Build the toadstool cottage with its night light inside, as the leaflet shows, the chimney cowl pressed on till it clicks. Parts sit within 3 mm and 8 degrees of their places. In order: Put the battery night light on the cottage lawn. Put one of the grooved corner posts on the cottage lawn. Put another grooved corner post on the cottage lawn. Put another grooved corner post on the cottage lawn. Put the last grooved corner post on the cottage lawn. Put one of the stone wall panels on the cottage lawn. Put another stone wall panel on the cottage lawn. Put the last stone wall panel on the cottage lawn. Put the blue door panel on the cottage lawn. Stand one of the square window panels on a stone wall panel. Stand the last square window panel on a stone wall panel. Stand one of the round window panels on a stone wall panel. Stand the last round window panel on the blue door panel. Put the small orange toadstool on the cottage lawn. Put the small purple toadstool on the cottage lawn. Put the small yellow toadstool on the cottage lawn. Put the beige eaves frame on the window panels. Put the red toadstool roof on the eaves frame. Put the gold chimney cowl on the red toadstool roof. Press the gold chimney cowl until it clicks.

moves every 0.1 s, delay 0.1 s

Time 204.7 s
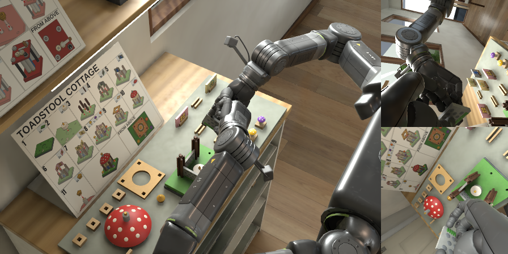C549 R509722446439506421473592528023t517521606i517573608m506545562r490543556l478542551e606720518 L518721442456574551445522420012t515465623i523438625m506439624r490460565l479461558e487699331

hold
hold
Lt500498500i500504499m500503500
L501499500t500496500i500507499m500505500
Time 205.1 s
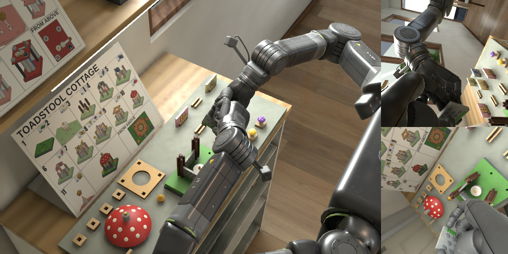C549 R509721446439506421473592528023t517521606i517573608m506545562r490543556l478542551e606720518 L518721442456574551444523420015t515468624i524438626m507438625r490460566l479460559e487699331

Lt500496500i500506500
Lt500496500i500505500m500505500
Lt500496500i500505500m499505500
Lt500496500i500506500m499503500
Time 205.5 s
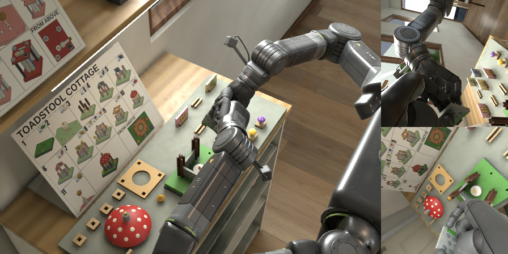C549 R509722446439506421473592528023t517521606i517573608m506545562r490543556l478542551e606720518 L518721442456574551444523420004t515464624i524445626m507444626r490460566l479460559e487699331

Lt500498499i499501499
Lt501494498i499502499m500503498r500500498l500500499
Lt501493497i499502498r500500497l501500497
Lt501492498i499504499m500505498
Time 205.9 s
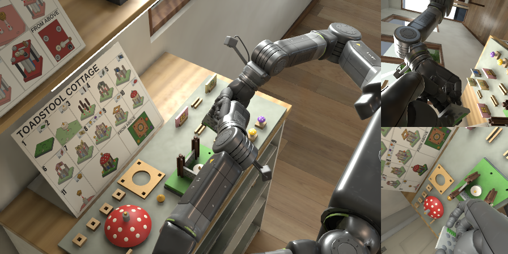C549 R509722446439506421473592528023t517521606i517573608m506545562r490543556l478542551e606720518 L518721442456574551444523420003t515463624i524446626m506444625r490460565l479460558e487699331

Lr500500497
Lr500500497l500500498
Ll500500498
Rt499503499 Lr500500497l500500498
Rt500501500i500498500
Rt500499500i500501500 Lr500499498l500499498
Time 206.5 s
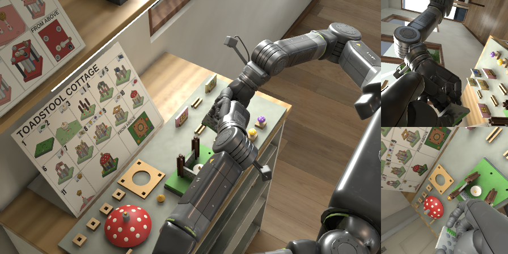C549 R509722446439506421473592528023t517521606i517573608m506545562r490543556l478542551e606720518 L518721442456574551444522420002t515463624i524446626m506445626r490460560l479460554e487699331

Rt500498500i500502500
Ri500503500
Rt499497500i499503500 Lm500503498r500499499l500499499
Rt497495501i499504500m500500502r500499501l500499501
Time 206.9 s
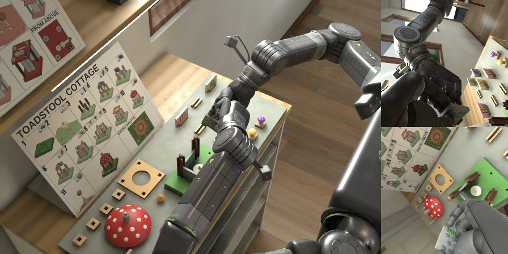C549 R509722446439506421473592528026t517519606i517576608m506545562r490543556l478542551e606720518 L518721442456574551444522420002t515463624i524446626m506445625r490459559l478459553e487699331

Rt497494501m500499506r500500503l500500503
Rt499495501m500498507r500500504l501498505 Lt500492498r499499499
Rt499496501m500499507r500499503l500499503
R502498500m500500506r500497504l501498505
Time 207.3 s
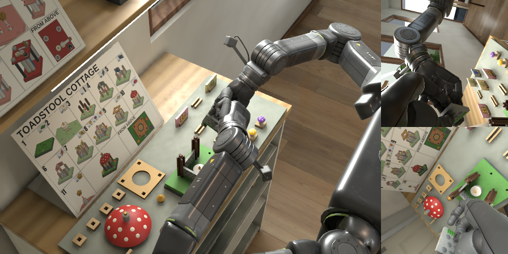C549 R509722446439506421473592528031t517515608i516578608m506543570r490542560l478540555e606720518 L518721442456573551444522420002t515463625i524446626m507445625r490458558l478459552e487699331

R507498506r500498504
R512498512t498498500r500499505l501499503
R516498517m500500501r500500502l500500502
R516497518t499501500r500500502
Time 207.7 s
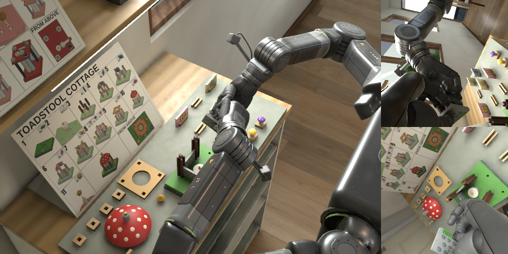C549 R512721450439506421473592528033t515513608i516579608m506543574r490540565l479539559e612720519 L517721442456574551445523420002t515463625i524446626m507445625r489458557l478459552e487699331

R513498517503498502500t501502499
R510500514506495504500
R508502512510492506500t501501500
R507503512512490508500 L500500500
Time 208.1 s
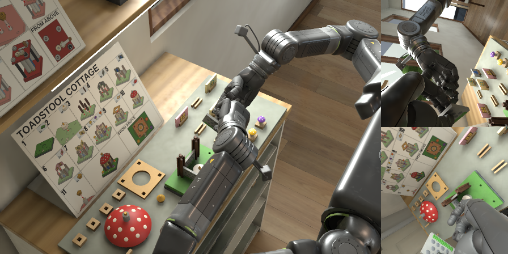C549 R517721457444509418466588533031t516515607i516579608m506543574r490540566l478539560e620719520 L518721442456574551445523420002t515463625i524446626m507445625r489458557l478459552e487699331

R508504514513488509500 L497508508498500497500
R509505515513488509500 L494517517496501494500
R508505514514488509500 L491529525493502491500e497508523
R506505512514489509500 L489536527491502488500e497509524
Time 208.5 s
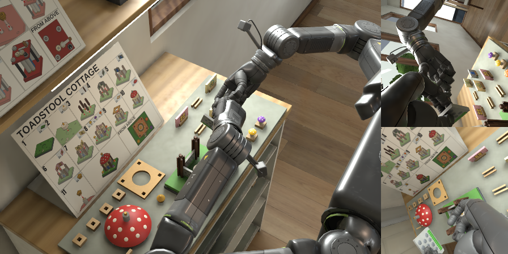C549 R521724462456519412450576541031t516515608i516579608m506543574r490540566l478539560e625720520 L516728448462579548445522419002t515463625i524446626m507445625r489458557l478459552e486701336

R506504512514489509500 L490540524490502486500
R506504511513488509500 L492538517490501487500
R507503510513488509500 L496531509493501490500
R507503509513489509500 L498522503496501494500
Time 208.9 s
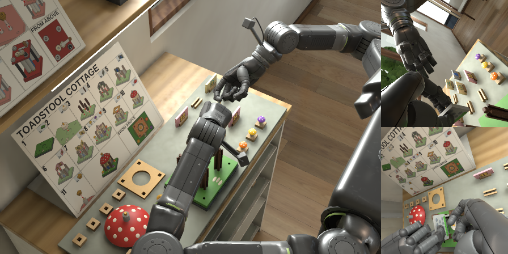C549 R523727468468531410434560544031t516515608i516579608m506543574r490540566l478539560e628721520 L513744456479591537447521418002t515463625i524446626m507445625r489458557l478459552e485706345

R507503509514489509500 L500511499498501497500
R507504509514488509500
R507504510514488509500
R506504510513488509500
